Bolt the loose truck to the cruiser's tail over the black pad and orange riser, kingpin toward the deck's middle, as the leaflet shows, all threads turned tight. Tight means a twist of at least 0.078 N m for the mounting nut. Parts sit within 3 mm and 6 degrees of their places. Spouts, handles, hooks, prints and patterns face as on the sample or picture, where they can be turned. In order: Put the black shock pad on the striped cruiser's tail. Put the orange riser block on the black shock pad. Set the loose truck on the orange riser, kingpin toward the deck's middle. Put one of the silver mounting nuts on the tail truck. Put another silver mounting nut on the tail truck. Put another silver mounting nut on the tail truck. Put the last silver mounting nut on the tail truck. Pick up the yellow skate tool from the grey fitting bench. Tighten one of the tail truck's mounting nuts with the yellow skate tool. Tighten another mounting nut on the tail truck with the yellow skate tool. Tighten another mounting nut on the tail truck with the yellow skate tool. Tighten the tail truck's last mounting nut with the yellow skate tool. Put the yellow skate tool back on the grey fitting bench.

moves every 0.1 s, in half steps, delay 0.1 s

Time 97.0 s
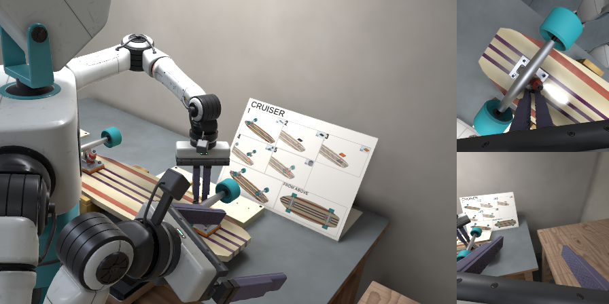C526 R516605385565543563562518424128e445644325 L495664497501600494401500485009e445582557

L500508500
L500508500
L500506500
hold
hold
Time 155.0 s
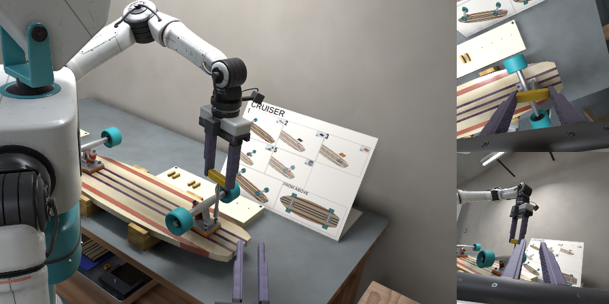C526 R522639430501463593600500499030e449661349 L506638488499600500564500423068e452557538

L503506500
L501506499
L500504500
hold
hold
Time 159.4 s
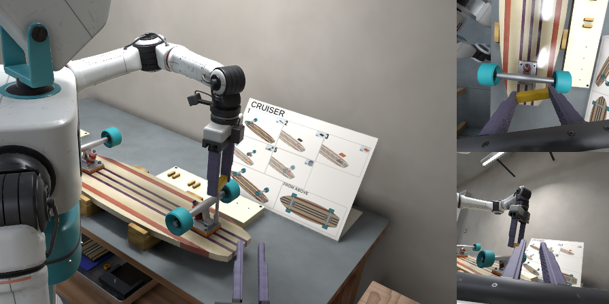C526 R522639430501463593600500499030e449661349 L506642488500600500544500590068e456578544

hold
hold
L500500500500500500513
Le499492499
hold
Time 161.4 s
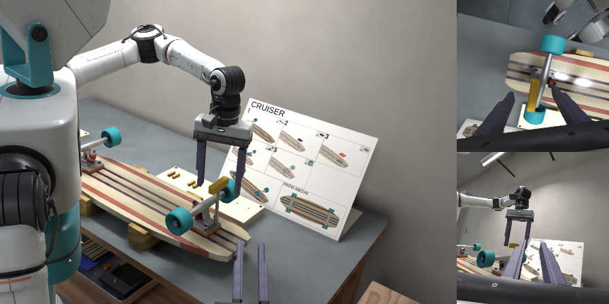C526 R522639430501463593600500499030e449661349 L506642488500600500401500516081e455572543

L500500500499398501500
L500500500500400500500
L500500500500400500500
L500500500500398500500
L500500500500398500500
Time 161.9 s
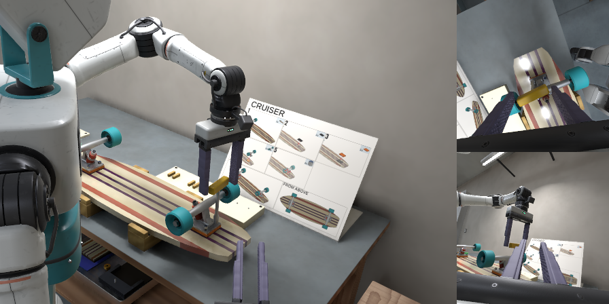C526 R522639430501463593600500499030e449661349 L506642488500600500430500429081e454568542

L500500500500400500500e495480494
L500500500500400500500
L500498500500398500500
L500500500499400499460
L500500500500414500460
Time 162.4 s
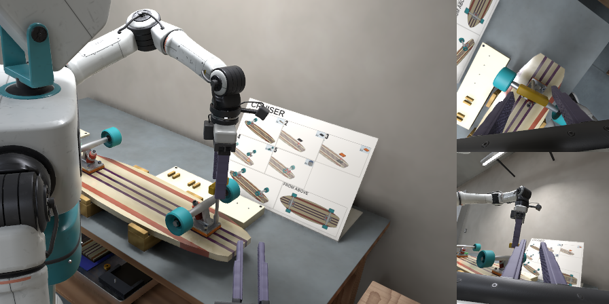C526 R522639430501463593600500499030e449661349 L506642488500600500517500401081e453563540

L500500500499434501460e498482491
L501500499500462500500
L500500500500492500460
L500500500500526500460
L500500500500554500500
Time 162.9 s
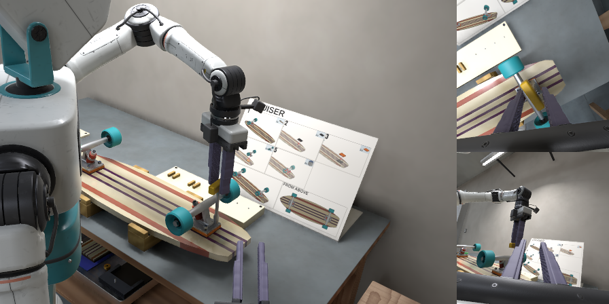C526 R522639430501463593600500499030e449661349 L506642488500600500552500414029e453560539

L500500500500580500500
L500500500500596500500
L500500500500602500500
L500500500500604500500
L500500500500604500500e501514507
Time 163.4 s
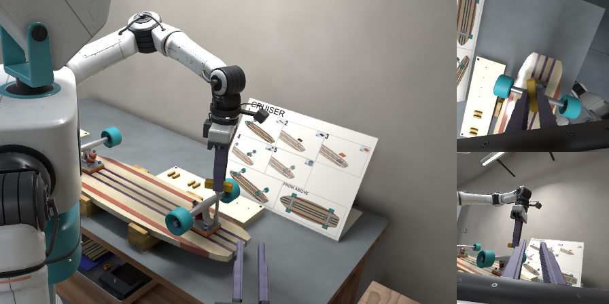C526 R522639430501463593600500499030e449661349 L506642488500600500473500404017e454564541

L500500500500604500500
L500500500500604500500
L500500500500604500500
L500500500500604500500
L500500500499604499500e500512506
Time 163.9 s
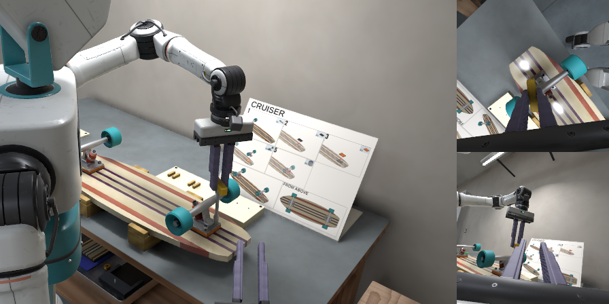C526 R522639430501463593600500499030e449661349 L506642488500600500405500468017e455569542

L500500500499604499500
L500500500500604500500
L501500499501604499500
L500500500500604500500
L500500500500604500500e500508503
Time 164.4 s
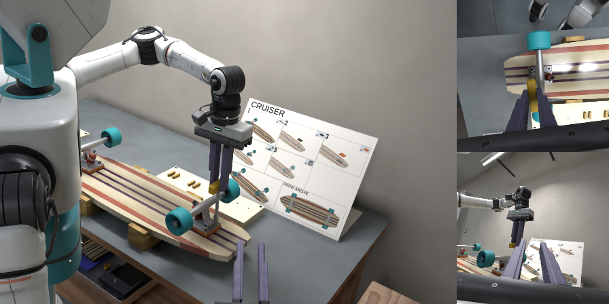C526 R522639430501463593600500499030e449661349 L506642488500600500421500561017e455573543

L500500500500604500500
L500500500500604500500
L500500500500604500500
L500500500500604500500
L500500500500602500500e501506501
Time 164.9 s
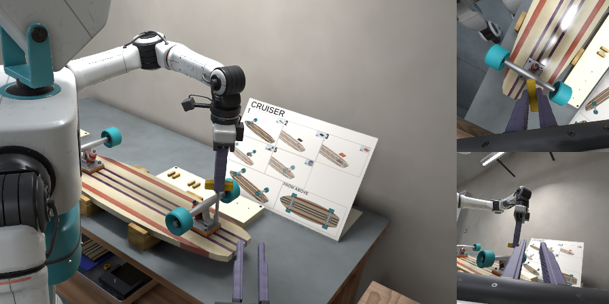C526 R522639430501463593600500499030e449661349 L506642488500600500506500600017e456577544

L500500500500588500500
L500500500500568500500
L500500500500540500500
hold
hold
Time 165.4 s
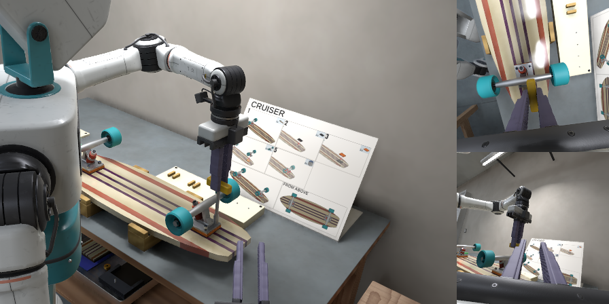C526 R522639430501463593600500499030e449661349 L506642488500600500563500578017e456578544

hold
L500500500500500500540
L500500500500500500540
L500500500500500500540
L500500500500500500540
L500500500500500500540
L500500500500500500532
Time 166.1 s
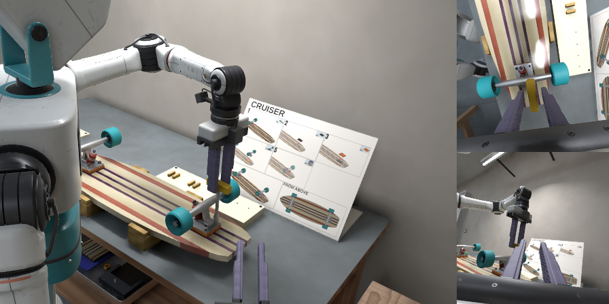C526 R522639430501463593600500499030e449661349 L506642488500600500563500578048e456578544

hold
hold
hold
hold
hold
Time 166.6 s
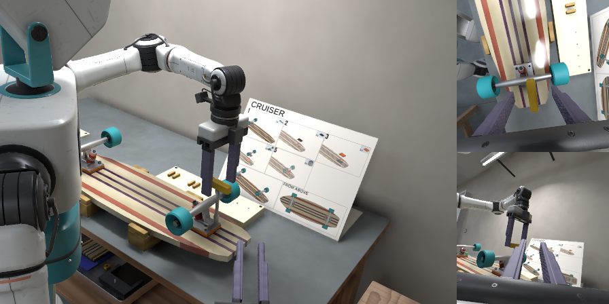C526 R522639430501463593600500499030e449661349 L506642488500600500563500578080e456578544

hold
L499500499500484500500
L500500500500458500500
L500500500500430500500
L500500500500408500500
L500500500500396500500e496482498
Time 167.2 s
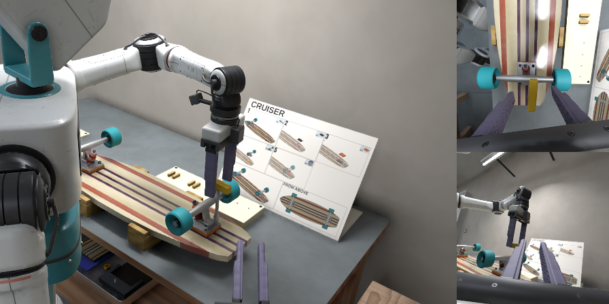C526 R522639430501463593600500499030e449661349 L506642488500600500537500593080e456578544

L501500499499392499500
L501500499499392499500
L500500500499392501500
L500500500499392501500
L500500500500392500500e497484497
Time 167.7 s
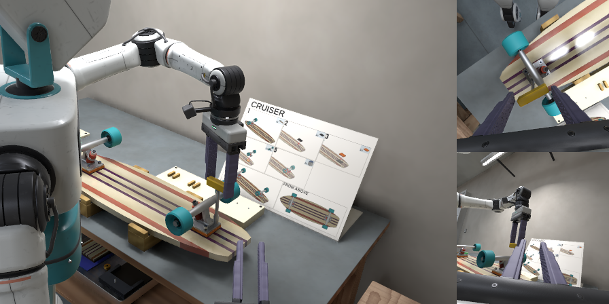C526 R522639430501463593600500499030e449661349 L506642488500600500442501582080e455574544

L500500500500392500500
L500500500499392501500
L500500500499392501500
L500498500500392500500e495480497
L500498500500392500500
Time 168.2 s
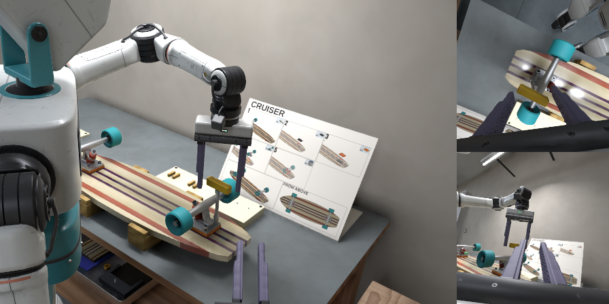C526 R522639430501463593600500499030e449661349 L506642488500600500400500494080e455571543

L500500500500392500500
L500502500500392500500
L500500500500392500500e495478494
L500500500500392500500
L500500500500392500500
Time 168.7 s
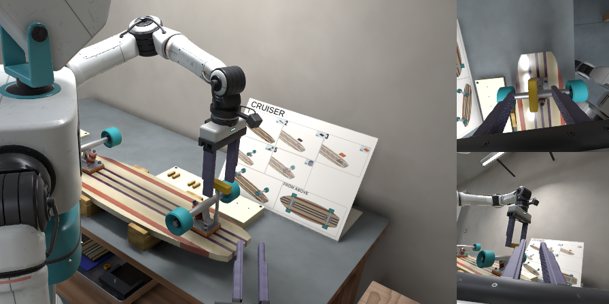C526 R522639430501463593600500499030e449661349 L506642488500600500453500412080e454566541

L500500500500392500500
L500500500499392499500
L500498500499392499500e494474490
L499500501499392501500
L500500500499392501500
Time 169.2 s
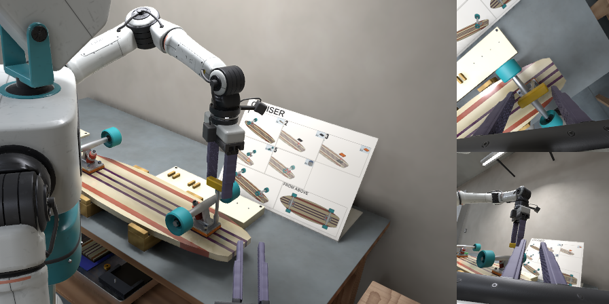C526 R522639430501463593600500499030e449661349 L506642488501600499550499414080e453561540

L500500500500392500500
L500500500501392501500
L500500500500392500500e496472480
L500500500500402500460
L500498500500418500460
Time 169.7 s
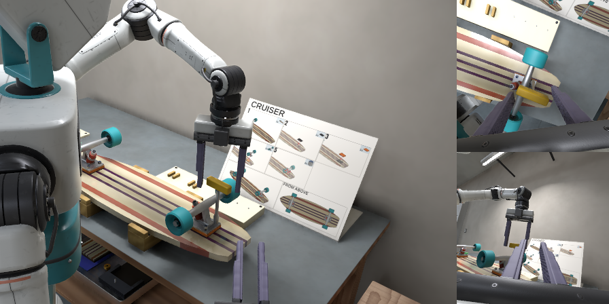C526 R522639430501463593600500499030e449661349 L506642488500600500600500498080e451554536

L500500500499444501460
L500500500499474501460
L500500500500510500460
L500500500501542499468
L500500500500570500500
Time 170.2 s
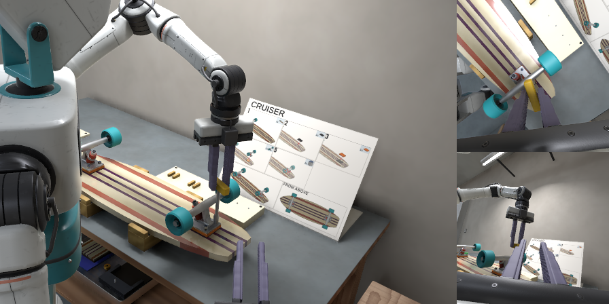C526 R522639430501463593600500499030e449661349 L506642488500600499593500536017e451551534

L500500500500594500500
L500500500500604500500
L500500500500608500500
L500500500500608500500
L500500500500608500500e502518511
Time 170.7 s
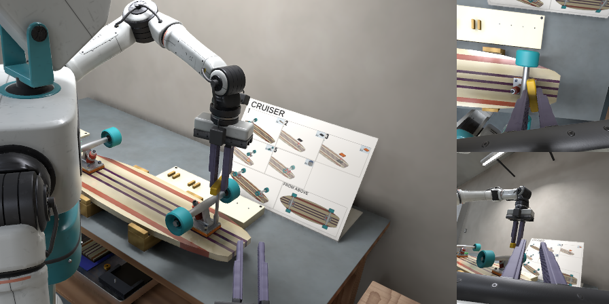C526 R522639430501463593600500499030e449661349 L506642488500600500589500454017e452558538

L500500500500608500500
L500500500500608500500
L500500500500608500500
L500500500499608499500
L500500500499608499500e502514506
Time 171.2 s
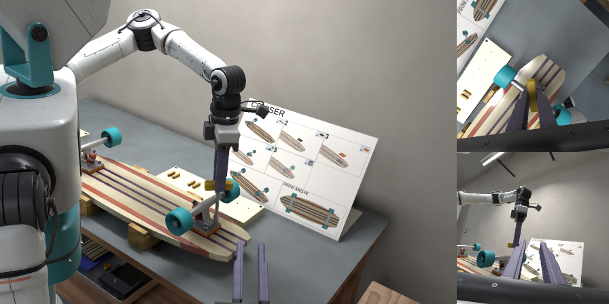C526 R522639430501463593600500499030e449661349 L506642488500600500507500400017e454564540

L500500500500608500500
L500500500500608500500
L500500500500608500500
L500500500500608500500
L500500500500608500500
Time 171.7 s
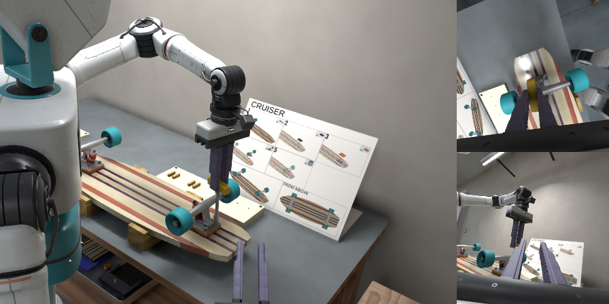C526 R522639430501463593600500499030e449661349 L506642488500600500419500441017e454568542

L500500500500608500500e501512504
L500500500500608500500
L500500500500608500500
L500500500500608500500
L500500500500608500500e503508500
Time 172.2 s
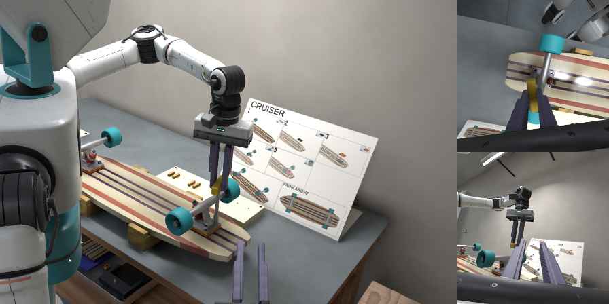C526 R522639430501463593600500499030e449661349 L506642488500600500407500538017e455573543

L500500500500608500500
L500500500500608500500
L500500500500608500500
L500500500500608500500
L500500500500608500500
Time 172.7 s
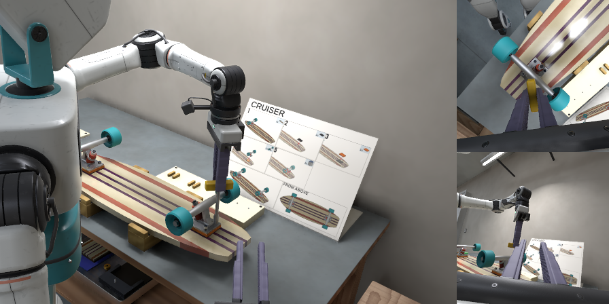C526 R522639430501463593600500499030e449661349 L506642488500600500483500599017e456576544

L499500499500598500500e501502499
L499500499500582500500
L499500499500556500500
L500500500500526500500
hold
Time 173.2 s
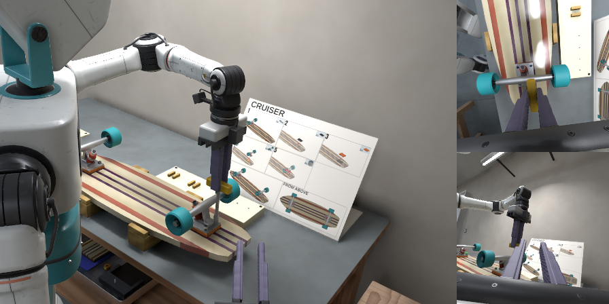C526 R522639430501463593600500499030e449661349 L506642488500600500559500580017e456578544

hold
L500500500500500500540
L500500500500500500540
L500500500500500500540
L500500500500500500540
L500500500500500500540
L500500500500500500535
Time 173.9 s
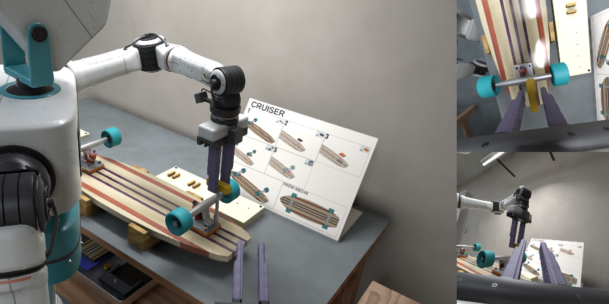C526 R522639430501463593600500499030e449661349 L506642488500600500562500578046e456578544

hold
hold
L500500500500494500500
L500500500500470500500
L500500500500444500500
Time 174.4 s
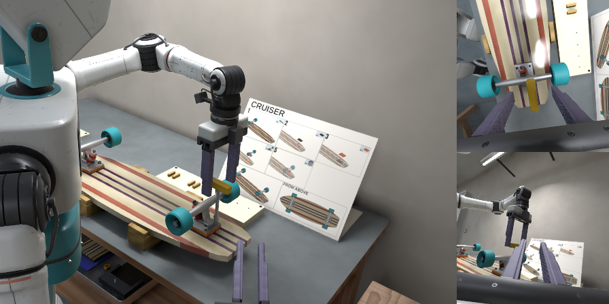C526 R522639430501463593600500499030e449661349 L506642488500600500561500580081e456578544

L500500500500418500500
L500500500500402500500
L500500500500394500500
L500500500499392501500e497482497
L500500500497392500500
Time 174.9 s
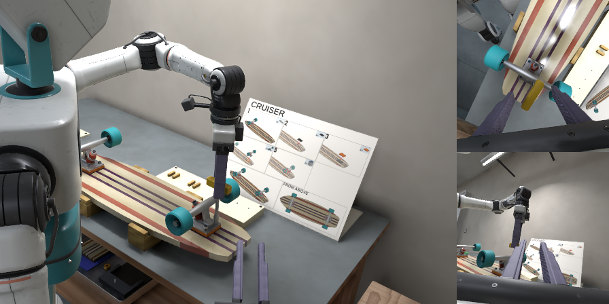C526 R522639430501463593600500499030e449661349 L506642488500600500488500599081e456577544

L500500500499392499500
L500500500500392500500
L500500500499392501500
L500500500499392501500
L500500500500392500500e498482494
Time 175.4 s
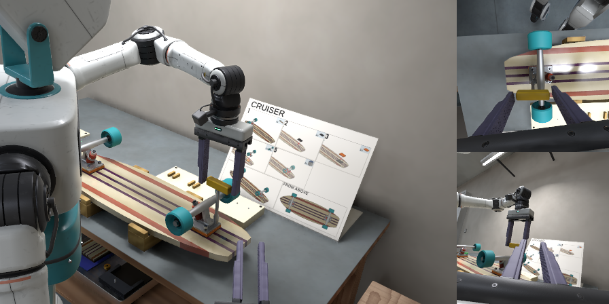C526 R522639430501463593600500499030e449661349 L506642488500600500409501542081e455573544

L501500499500392500500
L499500499500392500500
L500500500500392500500
L500498500500392500500e496480496
L500500500499392501500
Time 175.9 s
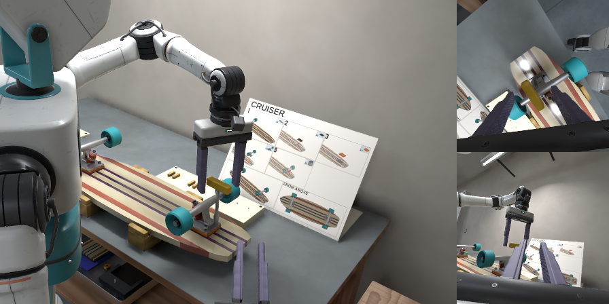C526 R522639430501463593600500499030e449661349 L506642488500600500416500445081e454569542

L500500500499392499500
L500500500500392500500
L500500500500392500500e495476491
L500500500500392500500
L500500500500392500500
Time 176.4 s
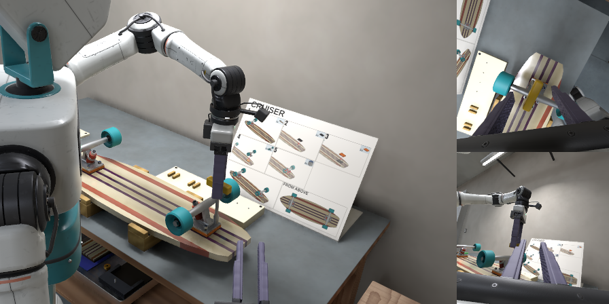C526 R522639430501463593600500499030e449661349 L506642488500600500503500400081e453564541

L500500500499392501500
L500500500499392501500
L500500500500392500500e494474487
L500500500500392500500
L500498500500392500500
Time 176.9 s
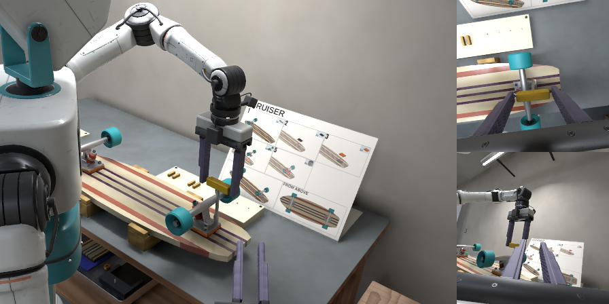C526 R522639430501463593600500499030e449661349 L506642488500600499587500450081e452558538

L500500500500396500460
L500500500500410500460
L500500500500428500460
L500500500500458500500
L500500500500492500500
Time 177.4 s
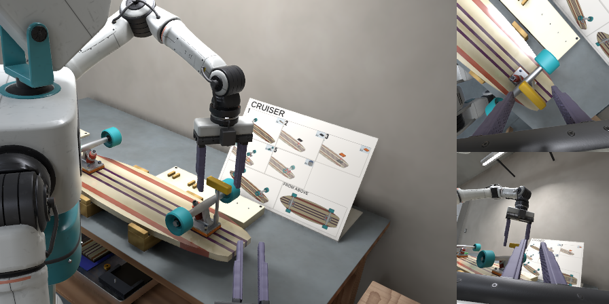C526 R522639430501463593600500499030e449661349 L506642488501600500594500535081e451552534

L500500500500528500460e501502501
L500500500500558500460
L500500500500582500473
L500500500500600500500
L500500500500606500500
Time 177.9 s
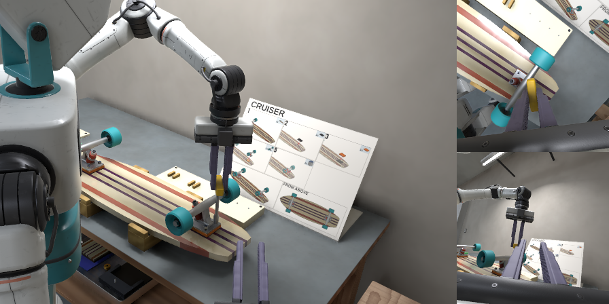C526 R522639430501463593600500499030e449661349 L506642488500600500600500503017e451554536

L500500500500608500500
L500500500500608500500
L500500500500608500500e502520511
L500500500500608500500
L500500500500608500500
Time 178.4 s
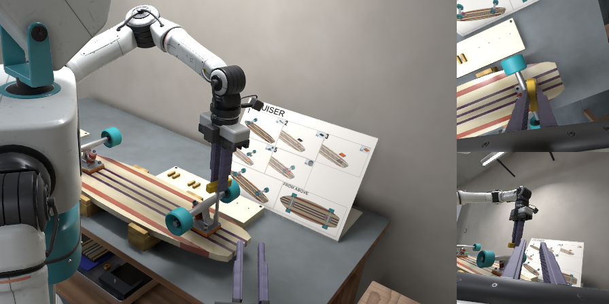C526 R522639430501463593600500499030e449661349 L506642488500600500556500417017e453561539

L501500501499608499500
L501500501499608499500e501516510
L500500500501608499500
L501500499501608499500
L501500499500608500500
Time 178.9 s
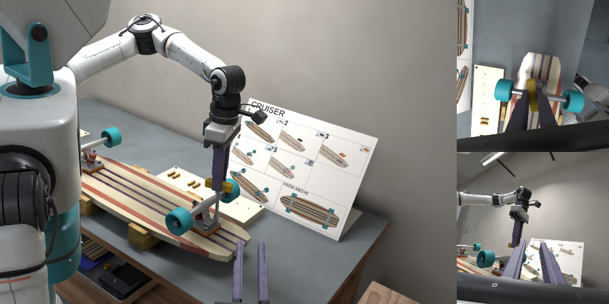C526 R522639430501463593600500499030e449661349 L506642488500600500459500409017e454566542

L500500500499608499500
L500500500499608499500e500512506
L501500499499608499500
L501500499500608500500
L501500499500608500500
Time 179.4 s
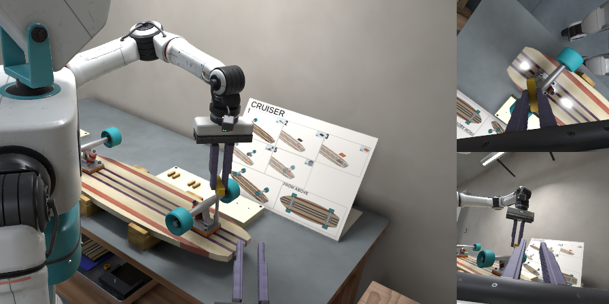C526 R522639430501463593600500499030e449661349 L506642488500600500401500487017e455571543

L500500500499610499500
L500500500499610499500e500510506
L500500500500608500500
L500500497500608500500
L499500499500608500500
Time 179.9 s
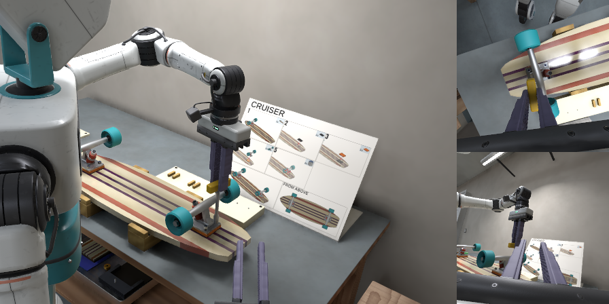C526 R522639430501463593600500499030e449661349 L506642488500600500437500578017e455574544

L499500499500608500500
L500500500500608500500e501508501
L500500500500606500500
L500500500500592500500
L500500500500572500500
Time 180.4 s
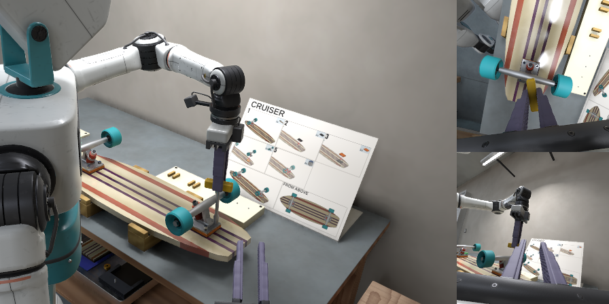C526 R522639430501463593600500499030e449661349 L506642488500600500532500595017e456578544

L500500500500540500500
L500500500500514500500
hold
hold
L500500500500498500540
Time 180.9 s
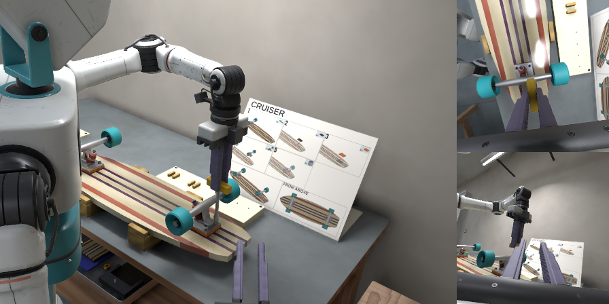C526 R522639430501463593600500499030e449661349 L506642488500600499562500578017e456579544

L500500500500500500540
L500500500500500500540
L500500500500500500540
L500500500500500500540
L500500500500500500540
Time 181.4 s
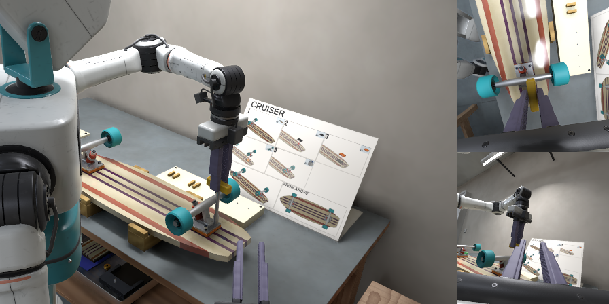C526 R522639430501463593600500499030e449661349 L506642488500600499562500578031e456579545

L500500500500500500528
hold
hold
hold
hold
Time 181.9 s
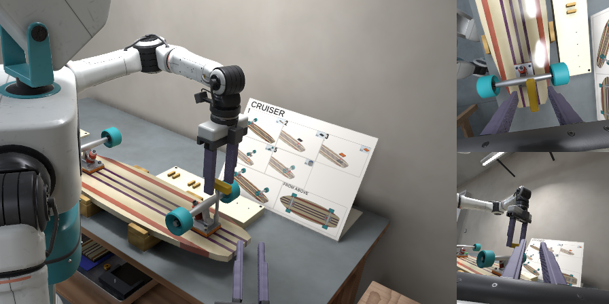C526 R522639430501463593600500499030e449661349 L506642488500600499562500578075e456579545

hold
L500500500500496500500
L500500500500472500500
L500500500500446500500
L500500500500422500500e497490500
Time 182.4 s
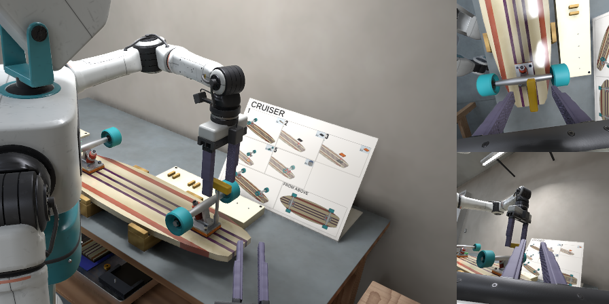C526 R522639430501463593600500499030e449661349 L506642488500600500555500584081e456579544

L499500499500406500500
L499500499499400501500
L500500500499398501500e497488500
L501500501500398500500
L500500500500398500500
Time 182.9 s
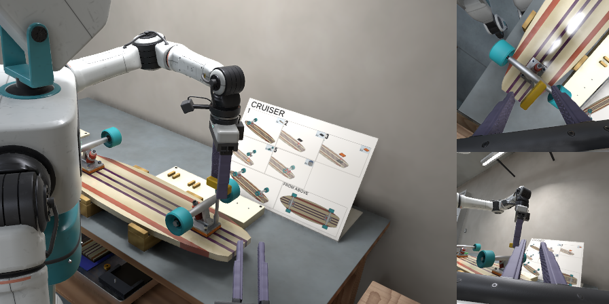C526 R522639430501463593600500499030e449661349 L506642488500600499473501596081e456576544

L499500499499398501500e497486497
L500500500499398501500
L500500500500398500500
L500500500500398500500
L500500500500398500500
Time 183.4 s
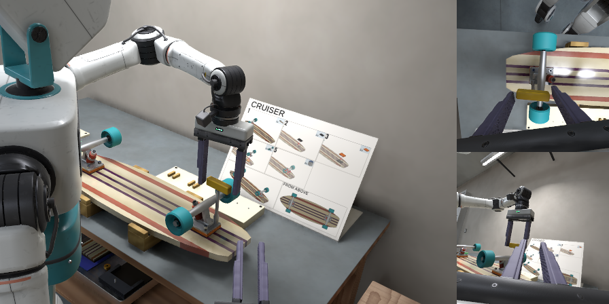C526 R522639430501463593600500499030e449661349 L506642488500600500406500533081e455573543

L501500501500398500500e496484498
L500500500500398500500
L500500500499398499500
L500500500499398499500e495482497
L500500500499398501500
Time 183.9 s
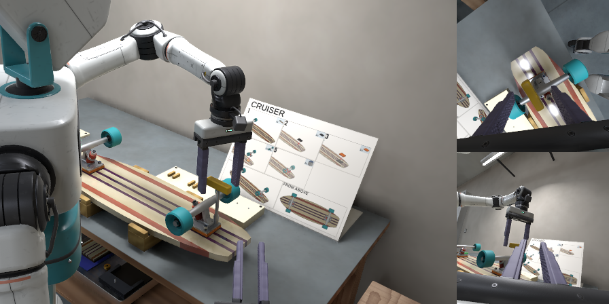C526 R522639430501463593600500499030e449661349 L506642488500600500419500442081e455569543

L499500499499398501500
L500500500500398500500
L500500500500398500500e496478493
L500500500500398500500
L500498500500398500500
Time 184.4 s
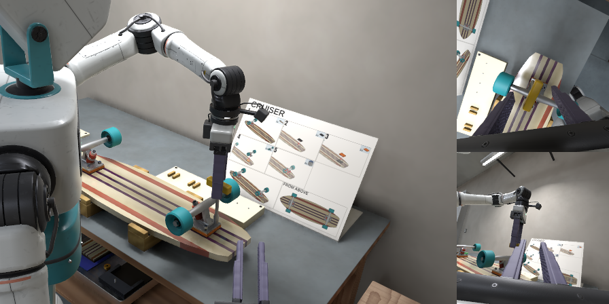C526 R522639430501463593600500499030e449661349 L506642488500600500501500400081e453564541

L500500500500400500500
L500500500500414500500
L500500500500434500500
L500500500500462500500
L500500500
